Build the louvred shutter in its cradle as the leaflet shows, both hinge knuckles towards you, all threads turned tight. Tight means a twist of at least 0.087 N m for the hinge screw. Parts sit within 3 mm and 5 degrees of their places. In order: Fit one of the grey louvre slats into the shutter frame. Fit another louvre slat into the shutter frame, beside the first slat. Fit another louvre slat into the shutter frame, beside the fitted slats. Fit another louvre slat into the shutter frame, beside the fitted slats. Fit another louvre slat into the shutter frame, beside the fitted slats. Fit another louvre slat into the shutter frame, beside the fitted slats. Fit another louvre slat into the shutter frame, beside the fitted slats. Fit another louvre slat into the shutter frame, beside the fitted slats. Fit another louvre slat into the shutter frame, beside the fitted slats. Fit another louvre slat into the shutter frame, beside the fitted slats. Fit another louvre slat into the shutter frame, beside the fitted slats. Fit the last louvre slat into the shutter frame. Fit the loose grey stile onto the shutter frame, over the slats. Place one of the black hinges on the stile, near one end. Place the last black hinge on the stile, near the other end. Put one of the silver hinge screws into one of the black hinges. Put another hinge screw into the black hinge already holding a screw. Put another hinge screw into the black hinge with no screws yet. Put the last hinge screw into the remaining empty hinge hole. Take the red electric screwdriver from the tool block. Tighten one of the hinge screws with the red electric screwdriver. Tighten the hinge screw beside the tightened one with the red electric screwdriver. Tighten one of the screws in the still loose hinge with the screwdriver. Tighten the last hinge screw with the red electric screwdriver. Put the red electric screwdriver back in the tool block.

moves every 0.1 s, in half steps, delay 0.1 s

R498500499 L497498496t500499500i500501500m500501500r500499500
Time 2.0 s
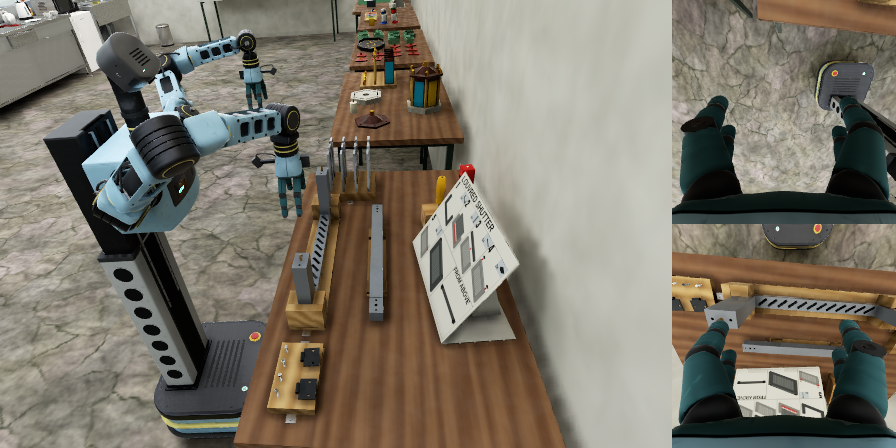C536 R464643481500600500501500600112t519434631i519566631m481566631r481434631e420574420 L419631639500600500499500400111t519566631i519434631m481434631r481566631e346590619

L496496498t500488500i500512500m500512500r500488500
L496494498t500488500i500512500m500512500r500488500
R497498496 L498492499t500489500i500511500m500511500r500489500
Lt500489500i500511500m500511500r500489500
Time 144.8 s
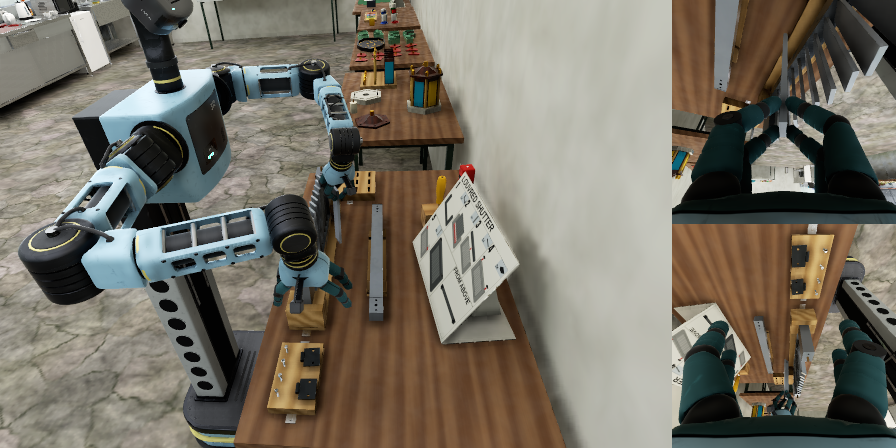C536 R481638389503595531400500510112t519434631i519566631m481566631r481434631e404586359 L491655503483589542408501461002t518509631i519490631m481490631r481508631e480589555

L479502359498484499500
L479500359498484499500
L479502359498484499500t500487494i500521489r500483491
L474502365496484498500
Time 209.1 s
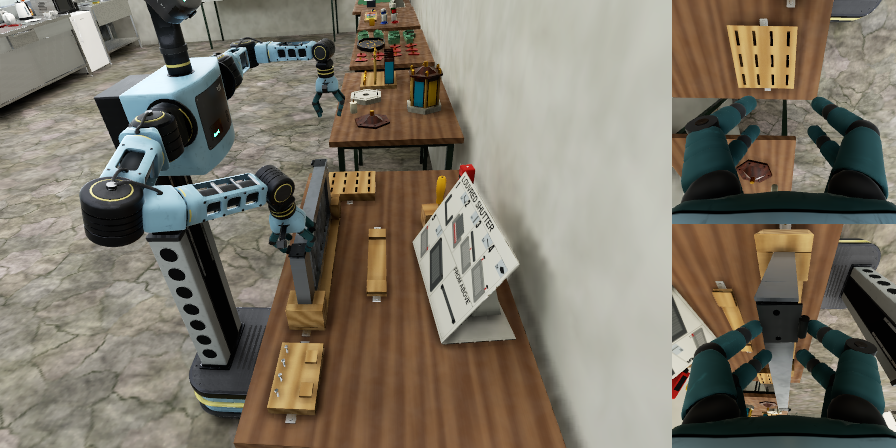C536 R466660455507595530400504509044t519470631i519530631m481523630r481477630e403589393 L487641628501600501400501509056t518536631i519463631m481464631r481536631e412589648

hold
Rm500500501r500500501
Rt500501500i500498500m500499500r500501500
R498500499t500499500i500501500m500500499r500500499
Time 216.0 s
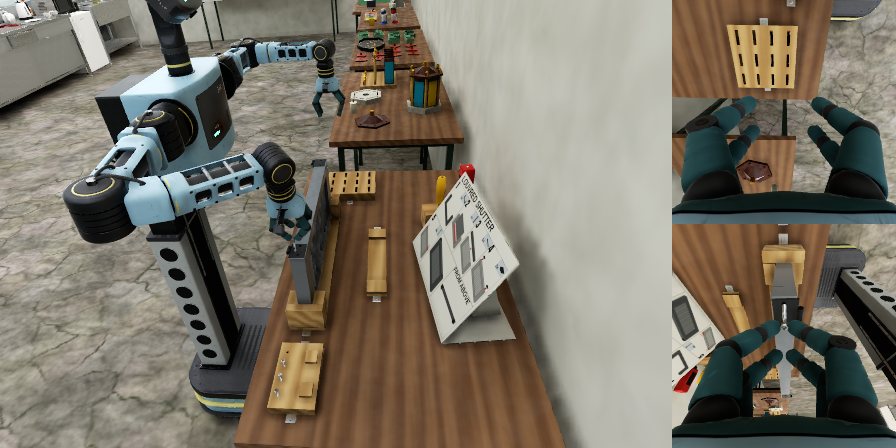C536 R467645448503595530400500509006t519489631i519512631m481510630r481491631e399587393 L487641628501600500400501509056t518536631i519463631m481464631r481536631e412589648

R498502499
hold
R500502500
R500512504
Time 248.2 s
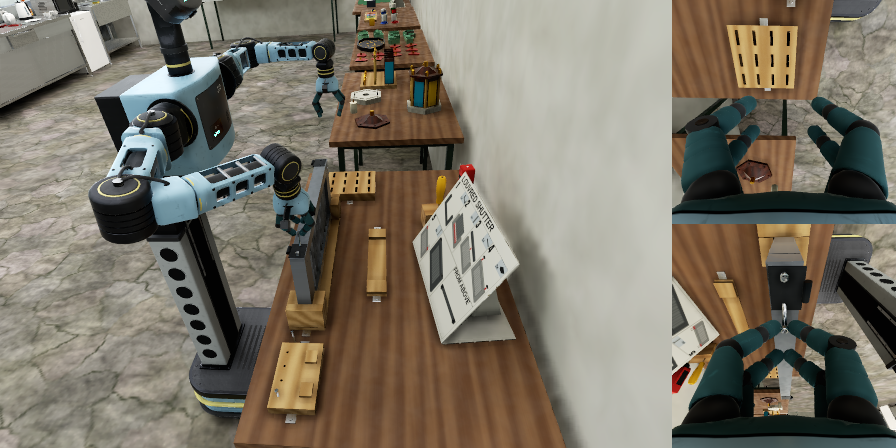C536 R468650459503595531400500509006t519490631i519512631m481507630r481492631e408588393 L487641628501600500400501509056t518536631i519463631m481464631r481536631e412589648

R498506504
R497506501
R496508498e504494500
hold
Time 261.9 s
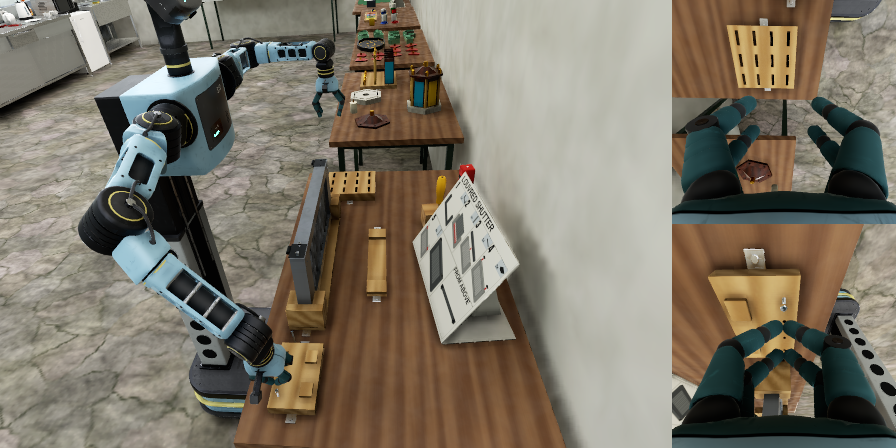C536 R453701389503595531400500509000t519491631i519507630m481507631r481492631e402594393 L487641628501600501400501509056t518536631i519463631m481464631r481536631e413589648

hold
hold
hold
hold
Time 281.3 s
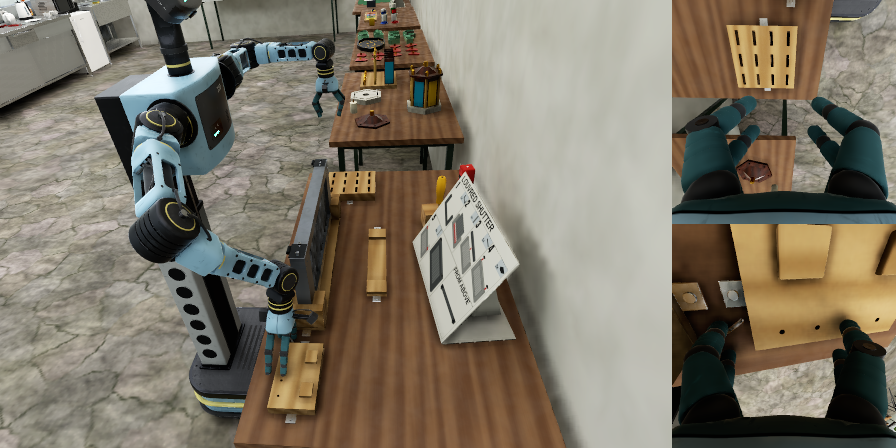C536 R451716415489597479491478403112t519434631i519566631m481566631r481434631e417604398 L487641628501600500400501509056t518536631i519463631m481464631r481536631e412589648

R477500502
R477500502
hold
hold
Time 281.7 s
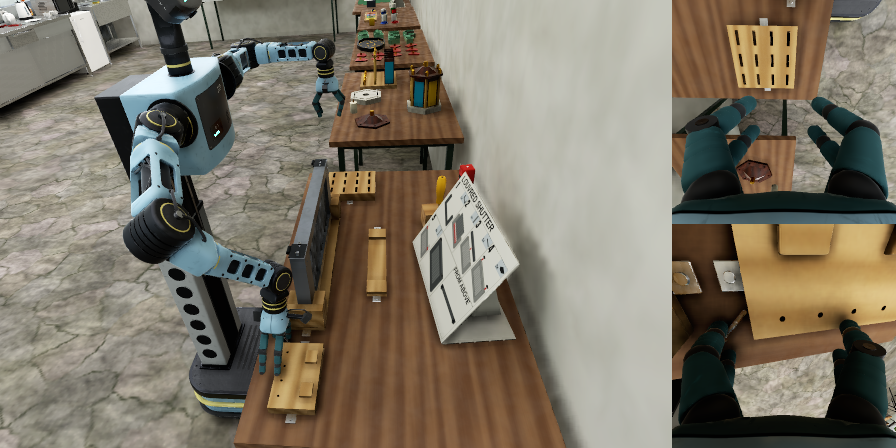C536 R448716416489597479491478403112t519434631i519566631m481566631r481434631e416603397 L487641628501600500400501509056t518536631i519463631m481464631r481536631e412589648

Rt500501501
R498500499
hold
Rt500501500
R492500498
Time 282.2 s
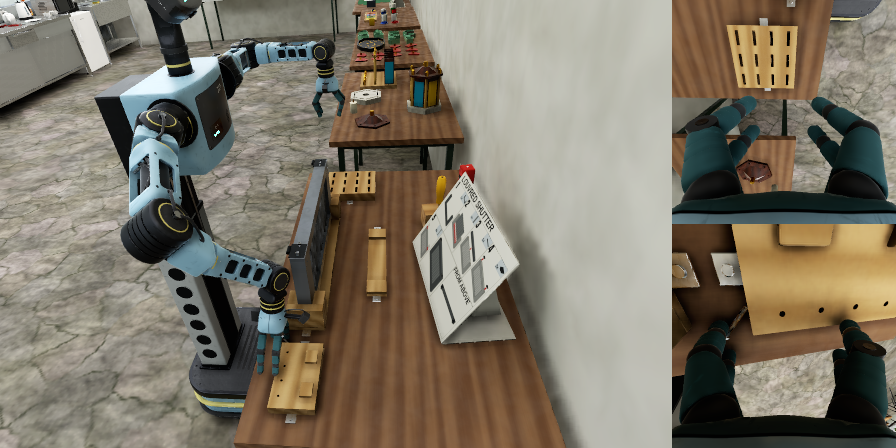C536 R447716416489597479491478403112t519434631i519566631m481566631r481434631e415603397 L487641628501600500400501509056t518536631i519463631m481464631r481536631e413589648

R486500498
R481500498
R482500496
R483500494
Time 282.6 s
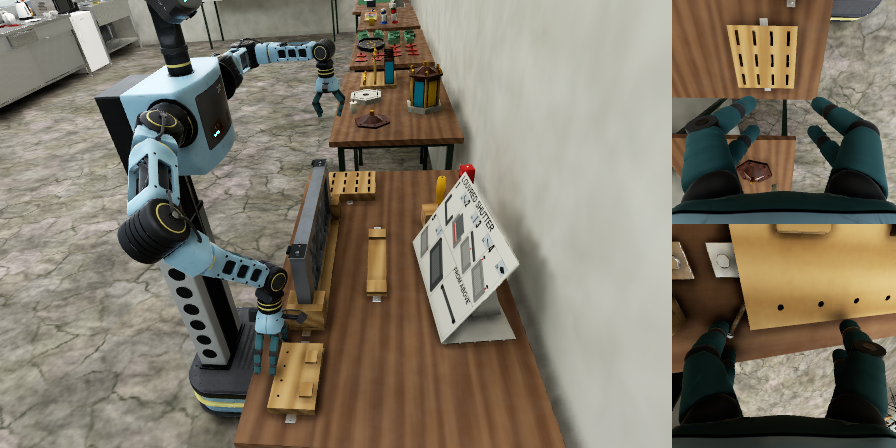C536 R445716415489597479491478403112t519435631i519566631m481566631r481434631e414603397 L487641628501600500400501509056t518536631i519463631m481464631r481536631e412589648

R481500493
R481500493
R482500491
R482500491t500499500
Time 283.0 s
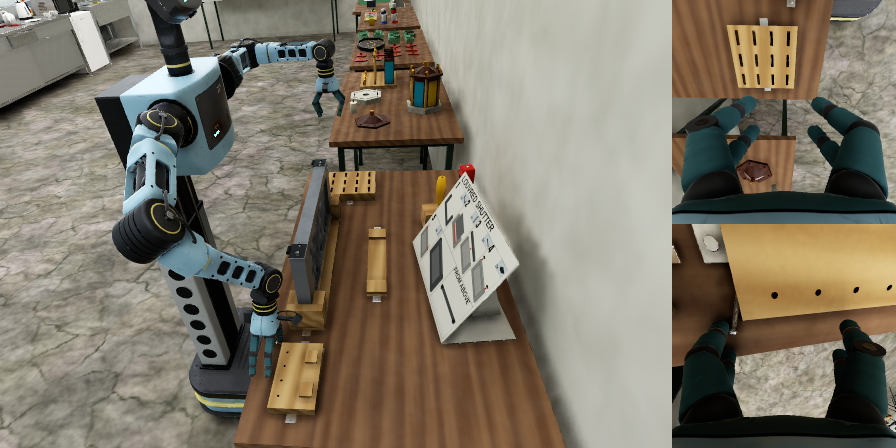C536 R442716414489597479491478403112t519435631i519566631m481566631r481434631e412602396 L487641628501600500400501509056t518536631i519463631m481464631r481536631e412589648

R482500491
R482500491
R485500490
hold
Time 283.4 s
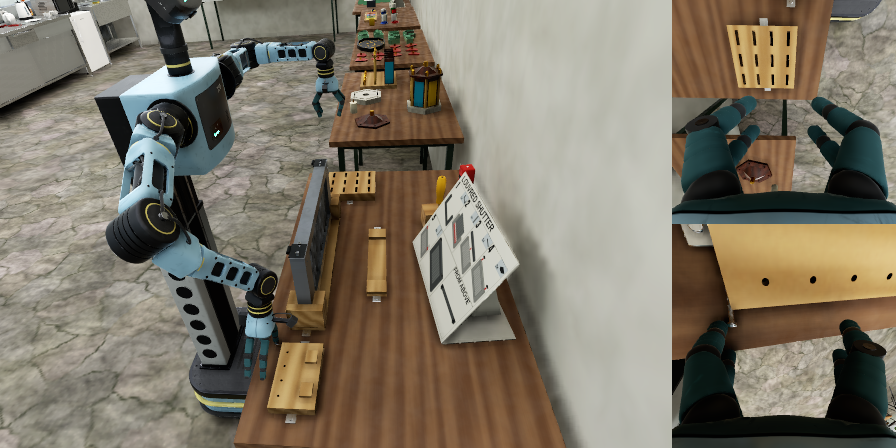C536 R439716413489597479491478403112t519433631i519566631m481566631r481434631e410601396 L487641628501600500400501509056t518536631i519463631m481464631r481536631e413589648

R495500497t500501500
hold
hold
R508486502499506502500t500501500
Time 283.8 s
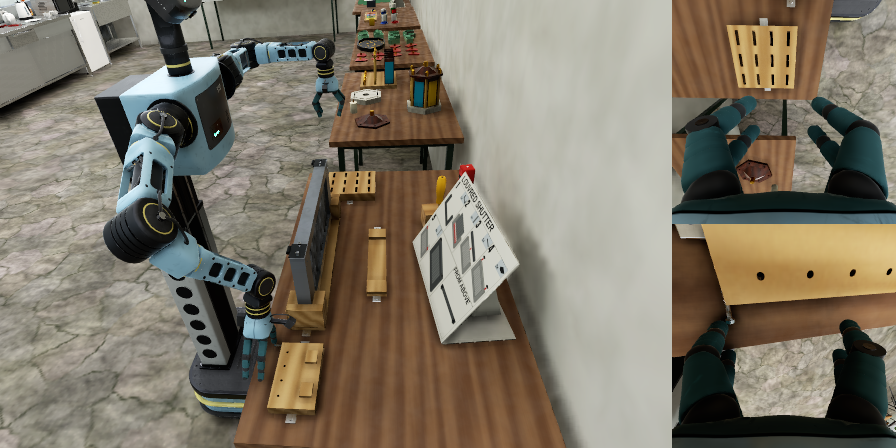C536 R439716412489597479491478403112t519434631i519566631m481566631r481434631e409601395 L487641628501600501400501509056t518536631i519463631m481464631r481536631e413589648

R519474502500512504500
R535472501499524511500
R543482498501532516500t500499500
R551494496502540519500e558512517
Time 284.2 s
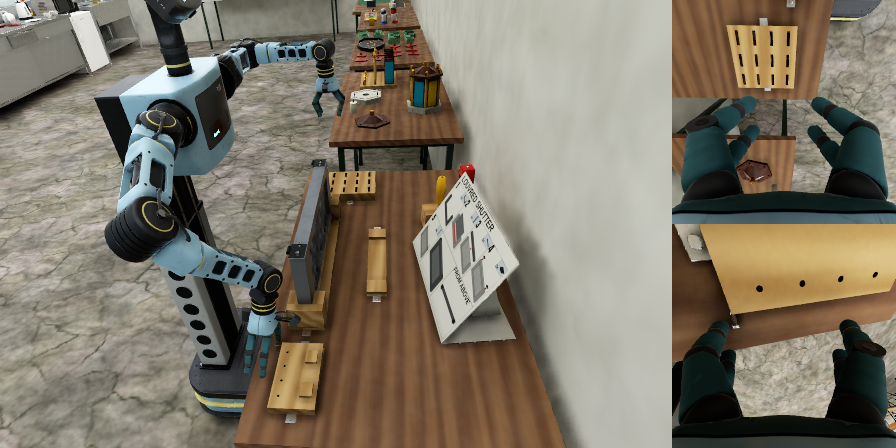C536 R442713413484597480484477404112t519435631i519566631m481566631r481434631e410601395 L487641628501600501400501509056t518536631i519463631m481464631r481536631e413589648

R549500495502538519500
R536510495501528512500
R518518495
R497518496
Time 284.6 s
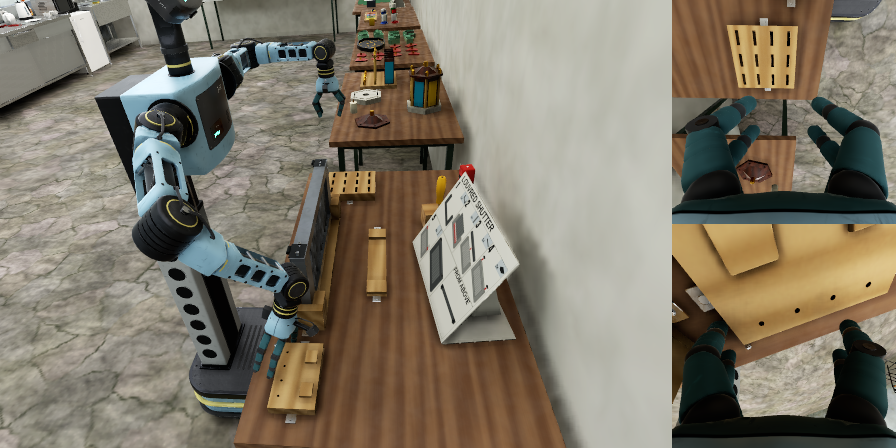C536 R450713412471595485467476409112t519434631i519566631m481566631r481434631e419603398 L487641628501600501400501509056t518536631i519463631m481464631r481536631e413589648

R488512497500500500500
R483504498
R482502500
R479500501t500501500
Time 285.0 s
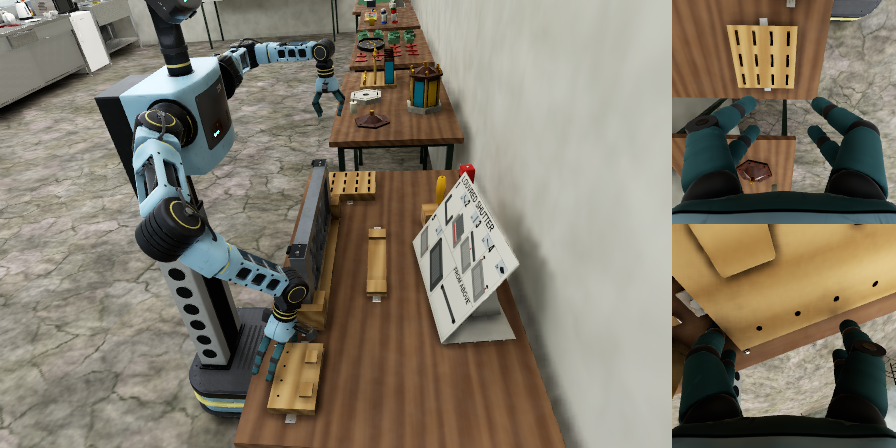C536 R448715412471595486466476409112t519433631i519566631m481566631r481434631e420604399 L487641628501600500400501509056t518536631i519463631m481464631r481536631e412589648

R479500501
R479500501
R482500500
hold
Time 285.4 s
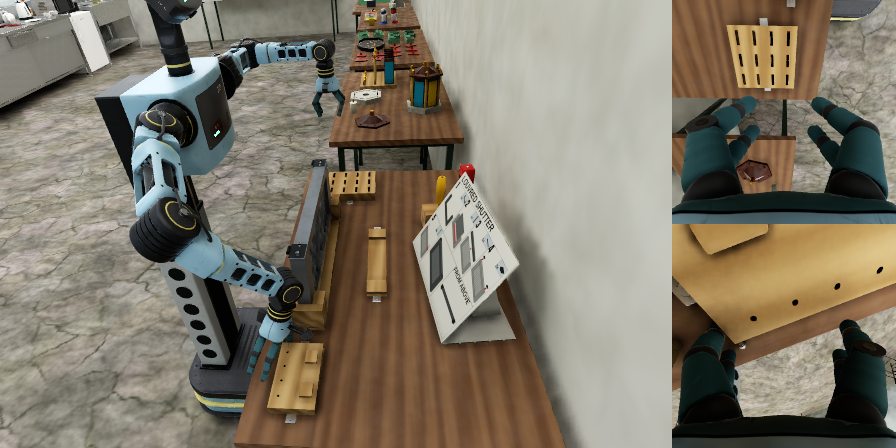C536 R445715412471595486466476409112t519433631i519566631m481566631r481434631e418604398 L487641628501600501400501509056t518536631i519463631m481464631r481536631e412589648

Rt500501501
hold
hold
R497472507
R495442515
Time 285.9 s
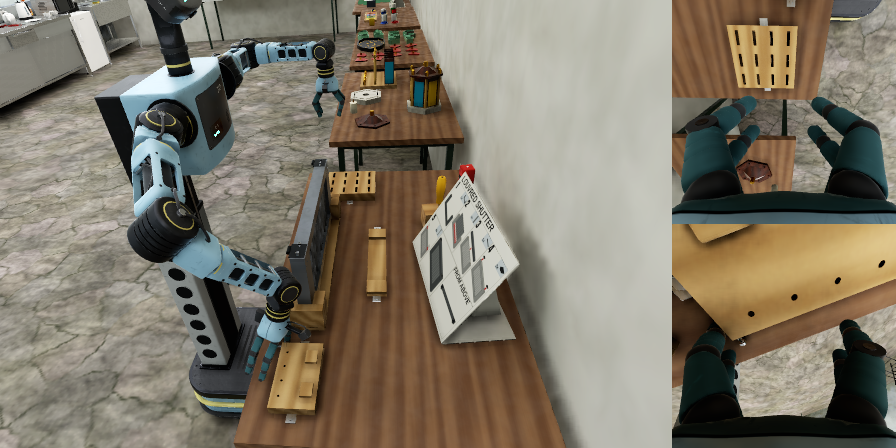C536 R444715412471595486466476409112t519434631i519566631m481566631r481434631e418603398 L487641628501600500400501509056t518536631i519463631m481464631r481536631e412589648

R491414527
R486410533
R484436537505492494500
R487468536513484486500
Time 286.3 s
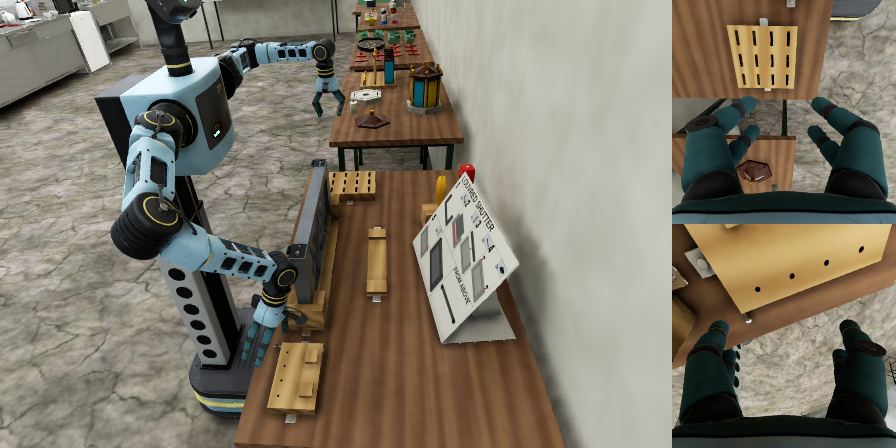C536 R443702416472595486467476409112t519434632i519566631m481566631r481434631e410597395 L487641628501600501400501509056t518536631i519463631m481464631r481536631e412589648

R492500531520476481500
R493516528524472478500
R493522523525472476500
R495520520522474477500
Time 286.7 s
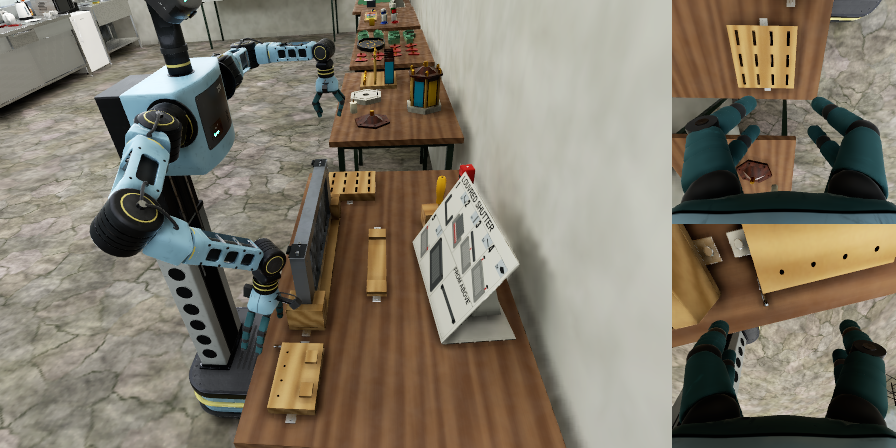C536 R442701422484598493478489403112t519434632i519566631m481566631r481434631e404595394 L487641628501600500400501509056t518536631i519463631m481464631r481536631e413589648

R496514513517482484500
R497506507509490491500
hold
hold
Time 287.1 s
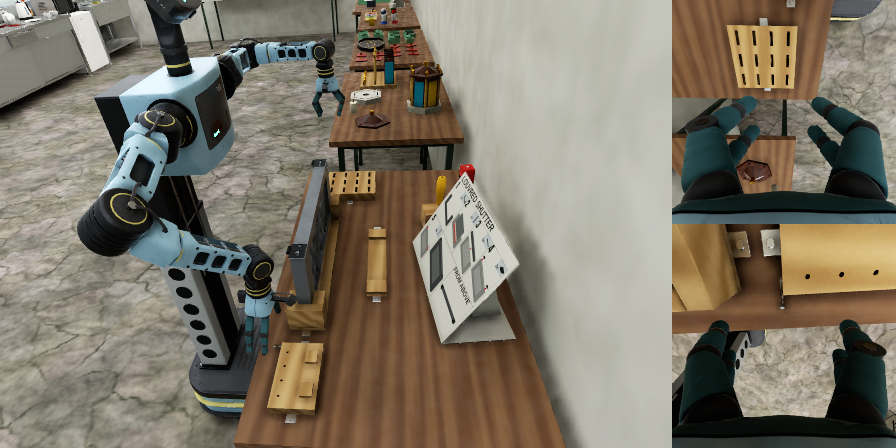C536 R442704424493600500487499401112t519434632i519566631m481566631r481434631e401595393 L487641628501600500400501509056t518536631i519463631m481464631r481536631e413589648

R498500499
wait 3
R500502500
hold
hold
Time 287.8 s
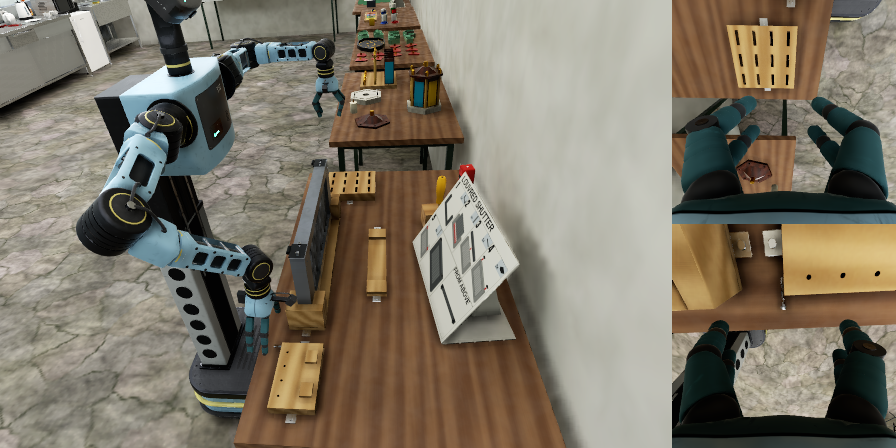C536 R442704424493600501487500401112t519434632i519566631m481566631r481434631e401595393 L487641628501600501400501509056t518536631i519463631m481464631r481536631e413589648

hold
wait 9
R498504499t500506500i500494500m500494500r500506500
R498510499t500512500i500488500m500488500r500512500
R497514501i500488500m500489500
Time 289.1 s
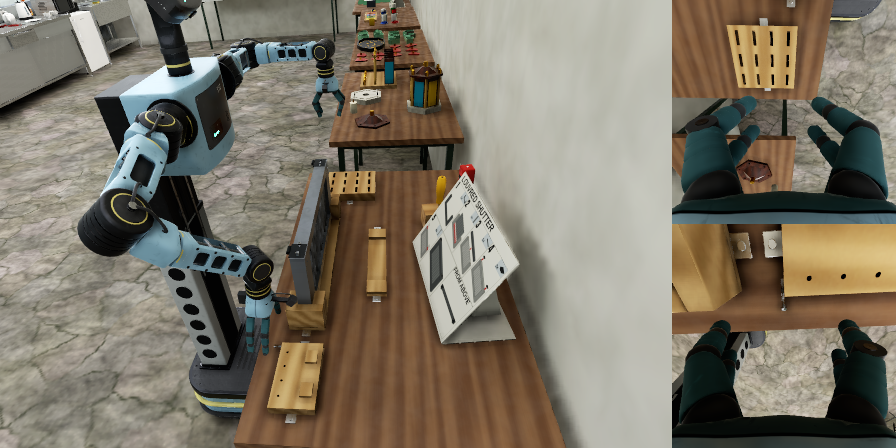C536 R442704424493600501487500401109t519438632i519563631m481563631r481437632e402595393 L487641628501600501400501509056t518536631i519463631m481464631r481536631e413589648

R497514501t500510499i500489499m500489499r500510499
R498514499t500510499i500489499m500489499r500510499
R498514499t500510497i500489497m500489498r500511499
R498514499t500512489i500488489m500488490r500512492
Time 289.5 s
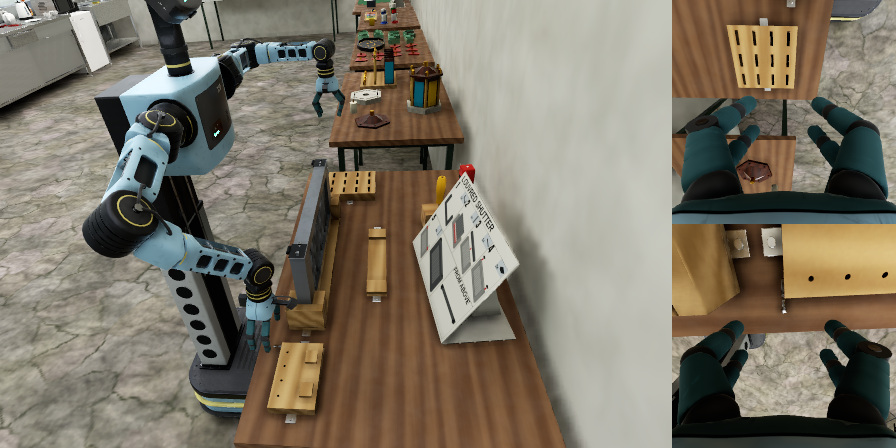C536 R442707424493600501487500401080t519452631i519549631m481549631r481450631e403596394 L487641628501600501400501509056t518536631i519463631m481464631r481536631e413589648

R500514500t500517482i500483483m500485485r500514486
R500514500499500497500t500514484i500485484m500484483r500516483
R500514500t500510489i500488488m500488487r500513486
R497512501t500509494i500491492m500491491r500510490
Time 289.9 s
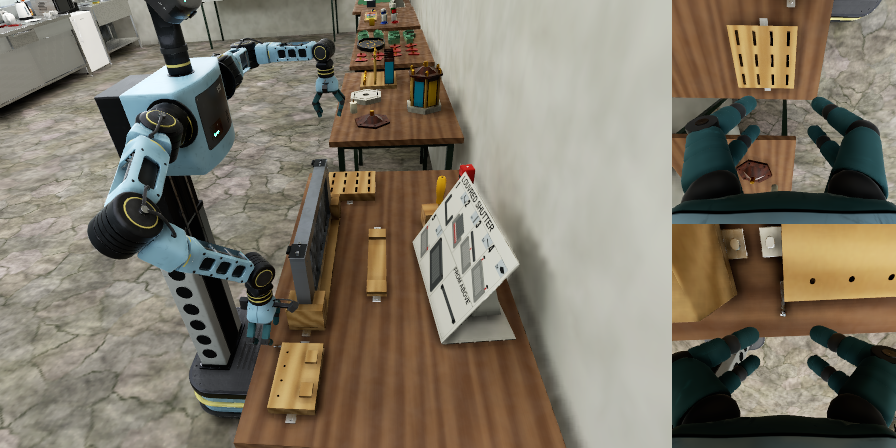C536 R442710424493600501487500401043t519471613i519530615m481531616r481468617e405597394 L487641628501600501400501509056t518536631i519463631m481464631r481536631e413589648

R497512501t500509497i500492496m500492495r500508494
R498514499t500510498i500491497m500491497r500508496
R500514500t500506500i500492499m500491499r500509499
R500514500m500494499r500506499
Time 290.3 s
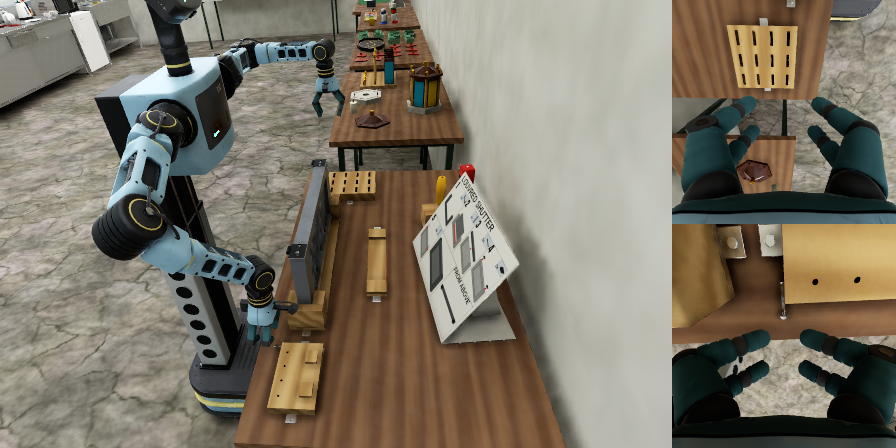C536 R442712424494600500487500401022t519482609i519520609m481521609r481478609e406598394 L487641628501600501400501509056t518536631i519463631m481464631r481536631e413589648

R498514499t500501500i500499500m500499500r500501500
R498514499t500503498i500497498m500497498r500502498
R498514499t500501500i500499500m500499500r500502500
R497514501
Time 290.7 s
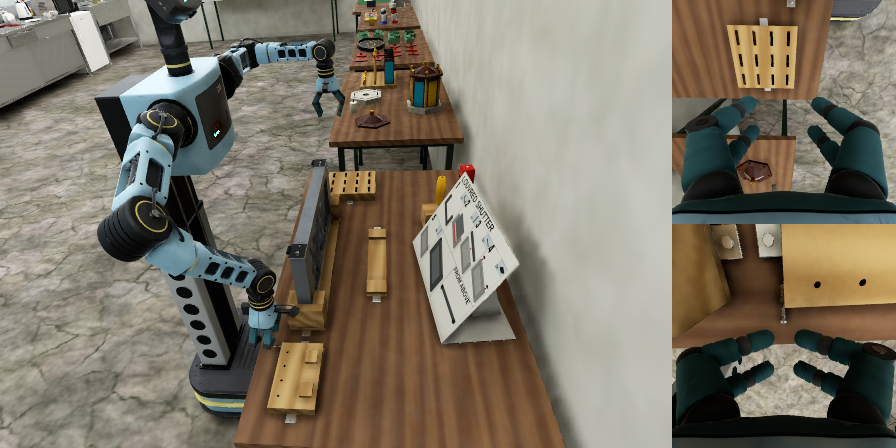C536 R442714424494600500487500401015t519485609i519516609m481517609r481482609e408600395 L487641628501600501400501509056t518536631i519463631m481464631r481536631e413589648

R497514501501500498500
R498514499t500499500
R500514500
R500514500
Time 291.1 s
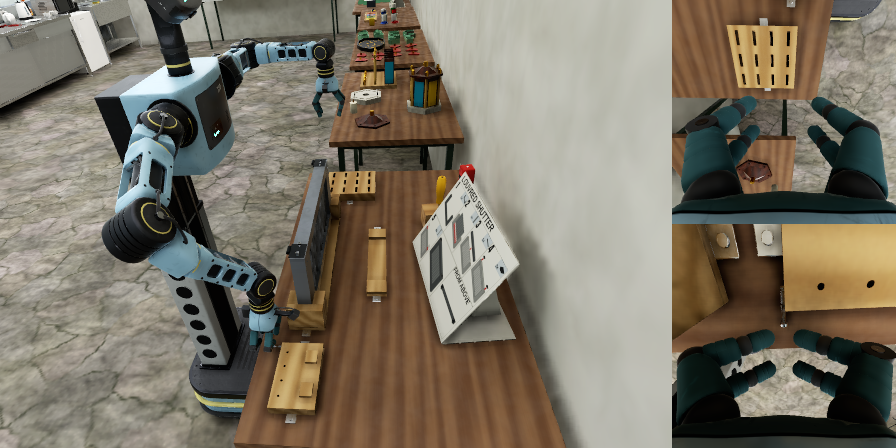C536 R442717424494600501487500401016t519484609i519516609m481516609r481484609e409601395 L487641628501600501400501509056t518536631i519463631m481464631r481536631e413589648

R498514499
R498514499e513506504
R498514499e513506504
R500512500e513504504
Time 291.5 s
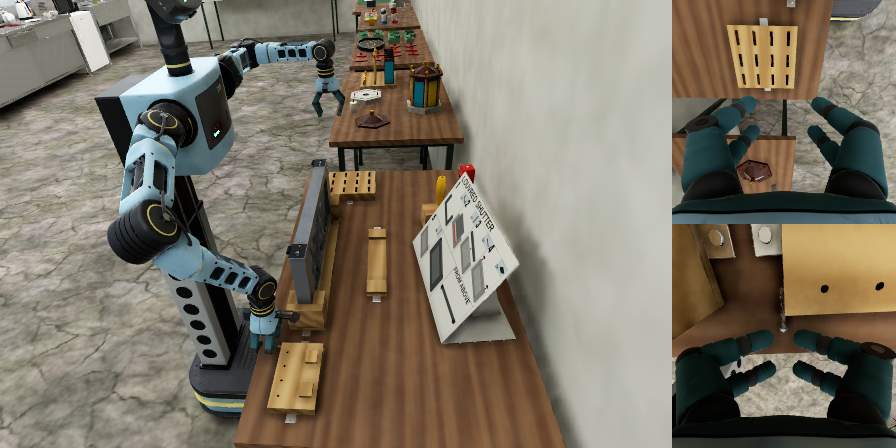C536 R442720424494600501487500401016t519484609i519516609m481516609r481484609e410602396 L487641628501600501400501509056t518536631i519463631m481464631r481536631e413589648

R498512499
R500510500
R497508501
R498506499
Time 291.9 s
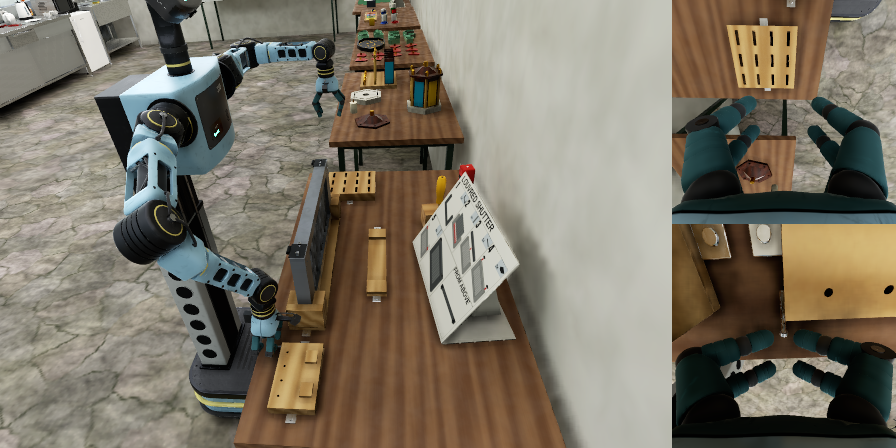C536 R442722424494600501487500401016t519484609i519516609m481516609r481484609e412603396 L487641628501600501400501509056t518536631i519463631m481464631r481536631e412589648

hold
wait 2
R499500502
hold
R499502502
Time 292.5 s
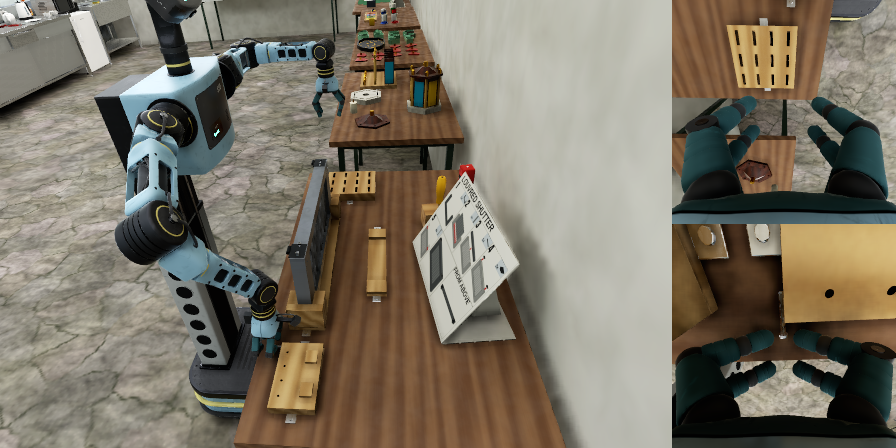C536 R442722424494600501487500401016t519484609i519516609m481516609r481484609e413604397 L487641628501600501400501509056t518536631i519463631m481464631r481536631e412589648

R500508500
R502512501
R502514501
R500512500
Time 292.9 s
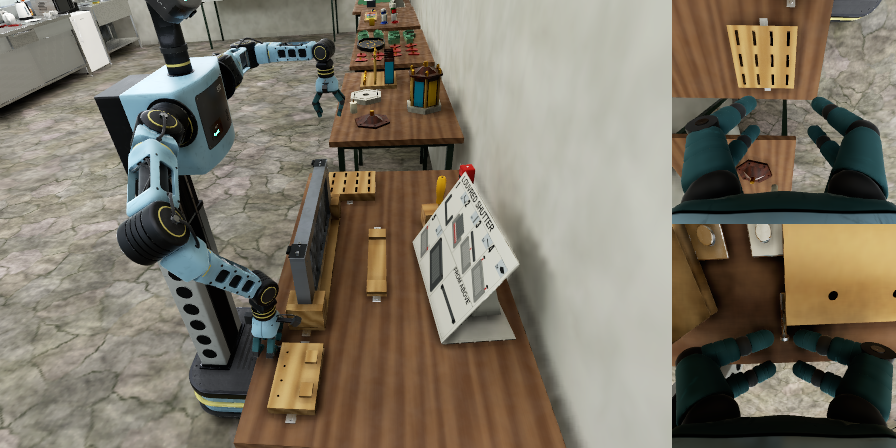C536 R442723425494600501487500401016t519484609i519516609m481516609r481484609e414604397 L487641628501600501400501509056t518536631i519463631m481464631r481536631e412589648

R498508499
R498506499
hold
R498502499499500502500
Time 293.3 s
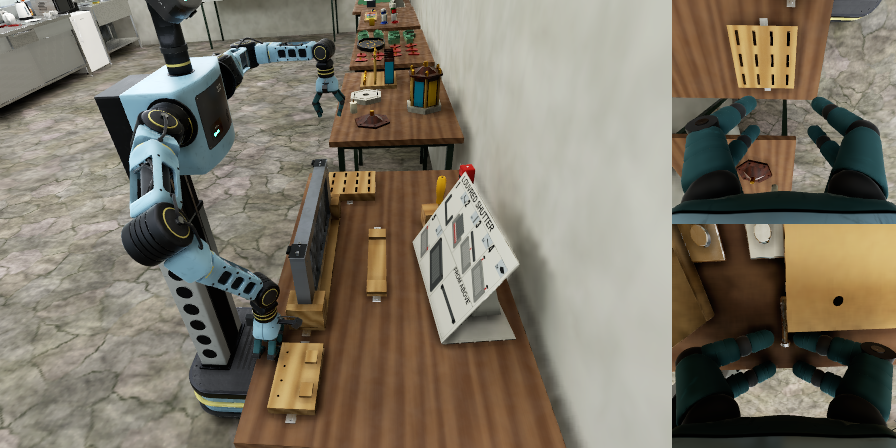C536 R443725425495600501487500401016t519484609i519516609m481516609r481484609e415605398 L487641628501600500400501509056t518536631i519463631m481464631r481536631e412589648

hold
hold
hold
Rt500505500i500495500m500495500r500505500
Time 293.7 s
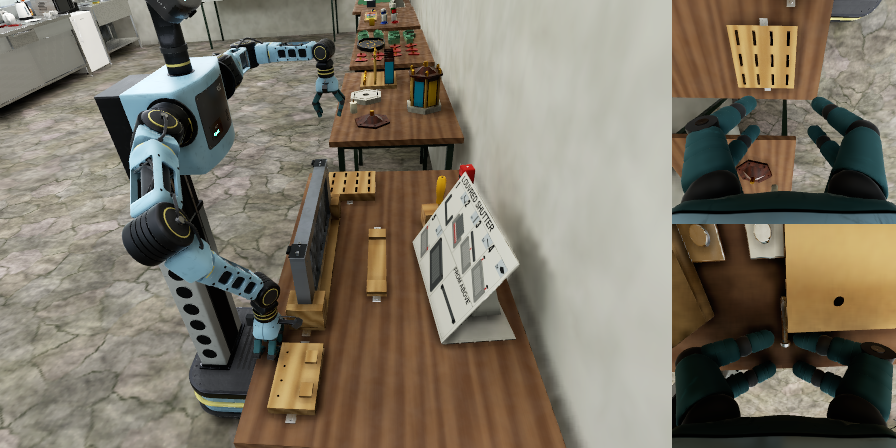C536 R443725425494600500487500401016t519484609i519516609m481516609r481484609e415606398 L487641628501600500400501509056t518536631i519463631m481464631r481536631e413589648

hold
Rm500495500r500505500
Rt500504501i500496501m500495500r500505500
Rt500504501i500496501m500495500r500505500
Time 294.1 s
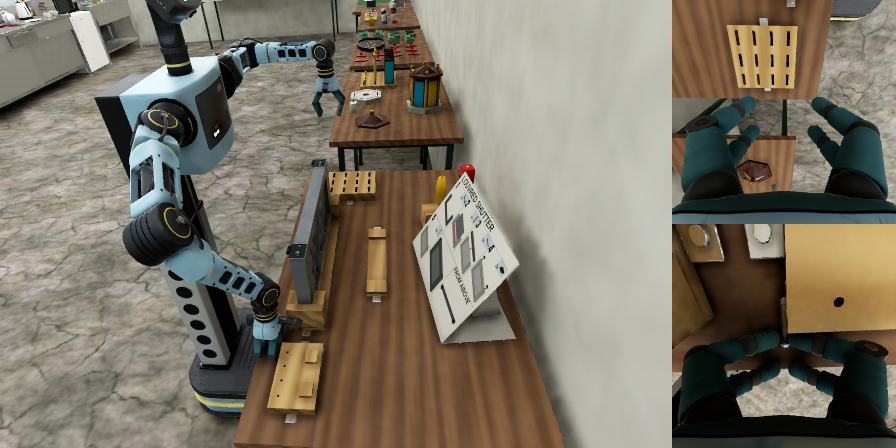C536 R443725425494600500487500401006t519489608i519511608m481512609r481489609e415606398 L487641628501600500400501509056t518536631i519463631m481464631r481536631e413589648

Rt500504501i500496501m500495500r500505500
Rt500505500i500495500m500495500r500505500
Rt500500499i500499499m500499499r500501499
Rt500501498i500498497m500498497r500502497
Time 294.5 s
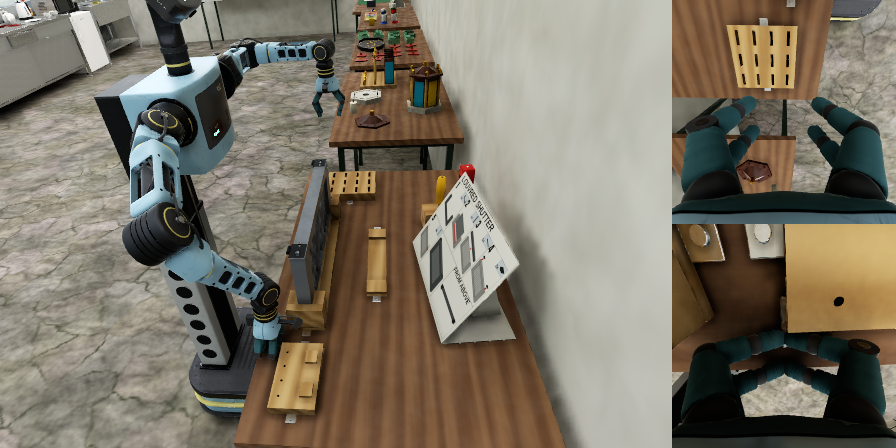C536 R443725425494600500487500401000t519494609i519507609m481507610r481494610e415606398 L487641628501600500400501509056t518536631i519463631m481464631r481536631e413589648

Ri500497497m500497496r500503496
Rt500502499i500497498m500496497r500504497
hold
Ri500498500m500497499
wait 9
R497494501
R497488501
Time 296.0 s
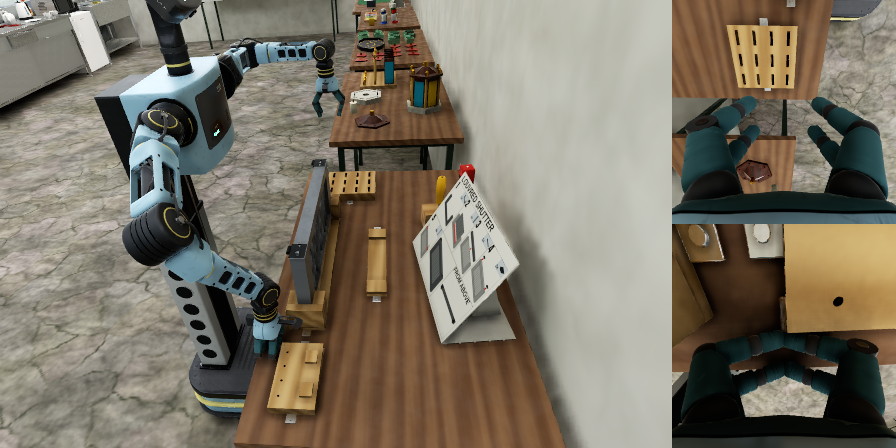C536 R443725425494600500487499401000t519494608i519506607m481506608r481494608e415606398 L487641628501600500400501509056t518536631i519463631m481464631r481536631e413589648

R499480502t500501500
R499478502
R499476502
R497476501t500501499i500498499
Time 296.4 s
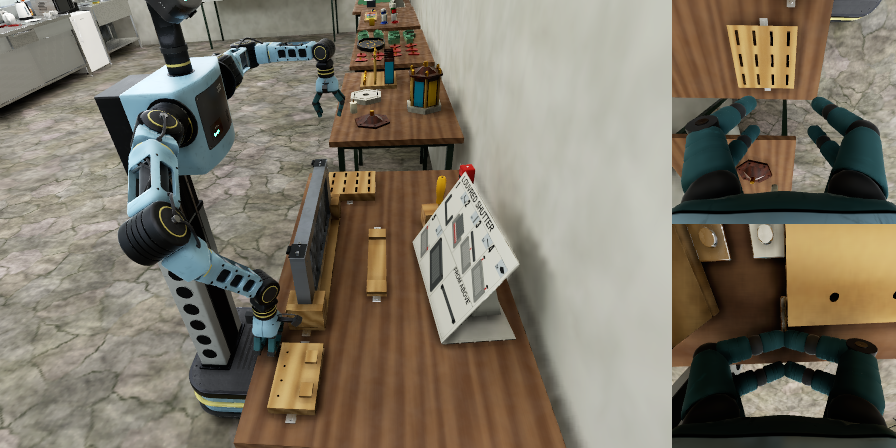C536 R443722425494600500487499401000t519494608i519506608m481506608r481494608e413604397 L487641628501600501400501509056t518536631i519463631m481464631r481536631e412589648

R497474501m500496498
R498474499
R500472500
R500474500
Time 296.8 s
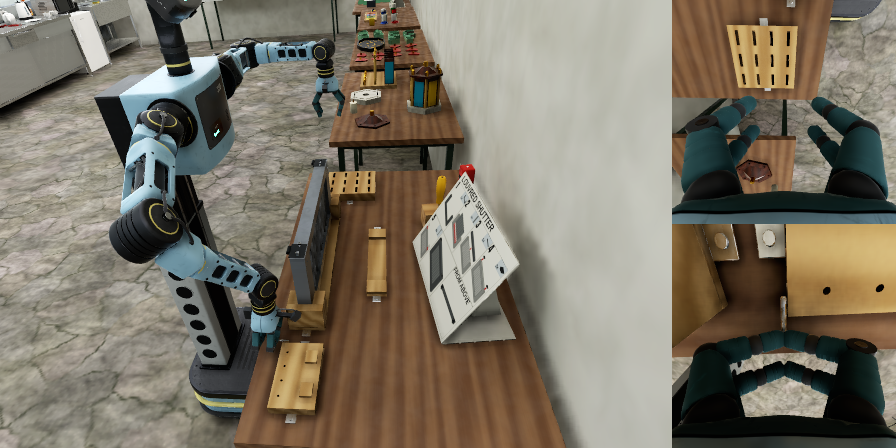C536 R443718425494600500487499401000t519494608i519505608m481506608r481494608e411602396 L487641628501600501400501509056t518536631i519463631m481464631r481536631e412589648

Rm500497498
R497492501
R498498499
hold
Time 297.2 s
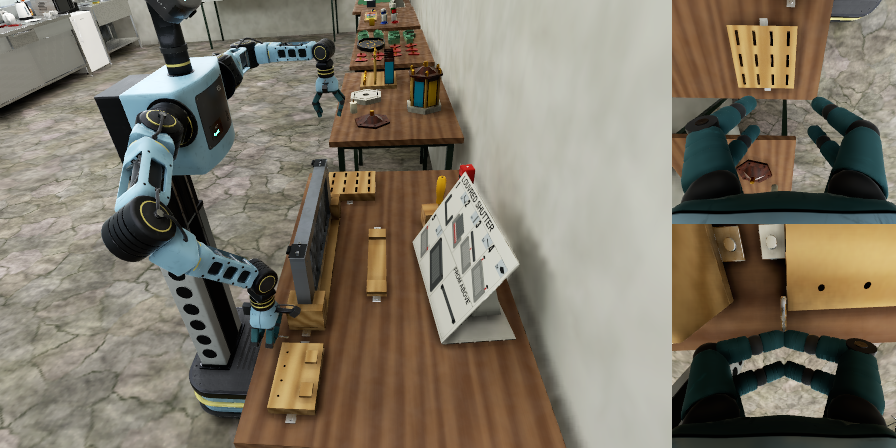C536 R443715425494600500487500401000t519494608i519505608m481506608r481494608e409600395 L487641628501600501400501509056t518536631i519463631m481464631r481536631e413589648

hold
R502482487501512498500
R507468472499526497500
R519466456498538495500
R530480446497544496500
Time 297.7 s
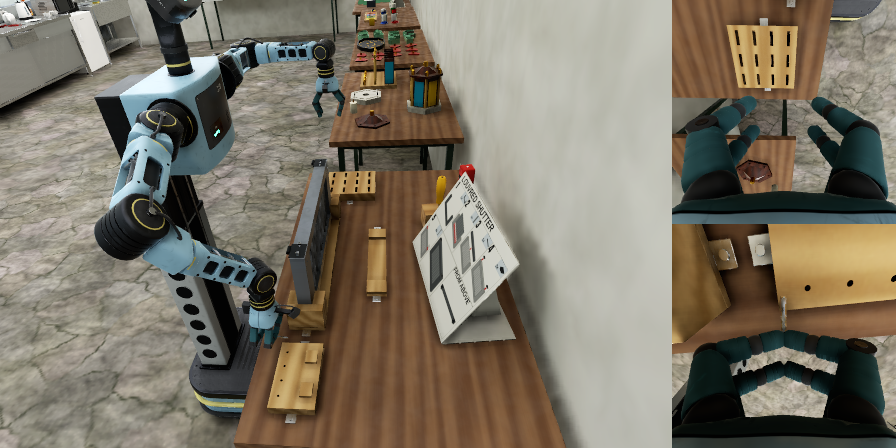C536 R444712422495600501479500402000t519494608i519505608m481506608r481494608e407598394 L487641628501600500400501509056t518536631i519463631m481464631r481536631e413589648

R540492439497544496500
R546498438497544496500
R546500436498544495500
R546498436496546494500
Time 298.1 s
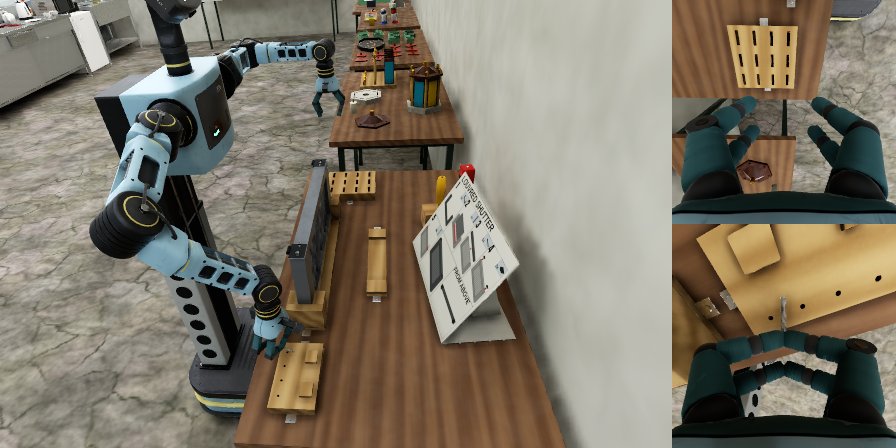C536 R451710412497600500454499411000t519494608i519505608m481506608r481494608e406597394 L487641628501600501400501509056t518536631i519463631m481464631r481536631e413589648

R544498437496546494500
R543500439496544494500
R541506442497540496500
R538516449497534496500
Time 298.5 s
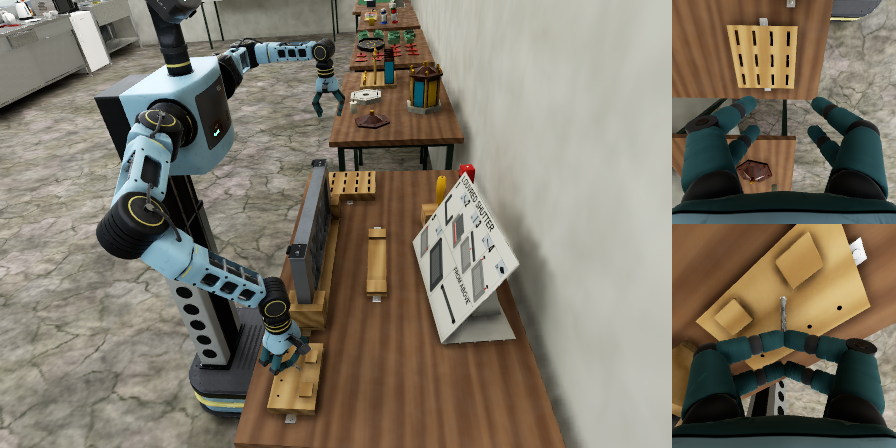C536 R458710401500600499432500427000t519494608i519505608m481506608r481494608e408598394 L487641628501600501400501509056t518536631i519463631m481464631r481536631e412589648

R525528466497522496500
R511536481
R501532494e527514509
R498520499e522508506
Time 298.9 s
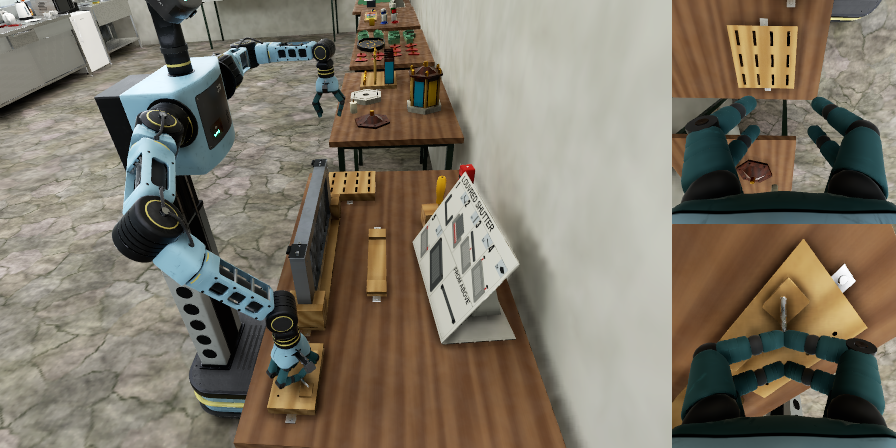C536 R463716396501600499423500436000t519494608i519505608m481506608r481494608e413601396 L487641628501600501400501509056t518536631i519463631m481464631r481536631e412589648

R500508500500500500500e512502503
R497502501
hold
hold
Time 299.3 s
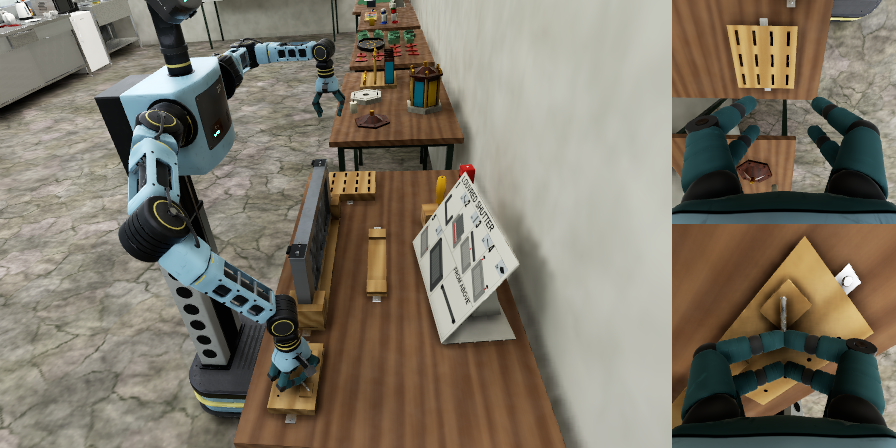C536 R463717396501600499423500436000t519494608i519505608m481506608r481494608e415602397 L487641628501600501400501509056t518536631i519463631m481464631r481536631e412589648

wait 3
R500498500
hold
hold
R499500502t500501500
R499502502
hold
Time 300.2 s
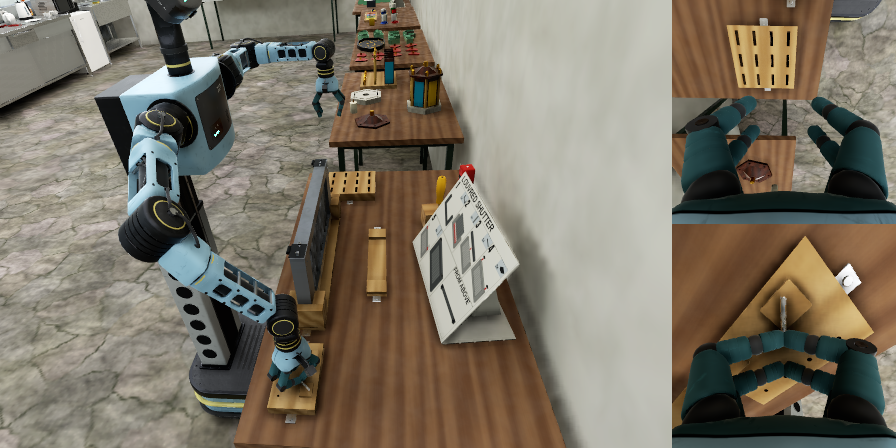C536 R463717396501600499423500436000t519494608i519505608m481506608r481494608e415602397 L487641628501600501400501509056t518536631i519463631m481464631r481536631e412589648

Rt500502499r500504498
hold
hold
Rt500501500i500499499m500498499r500502499
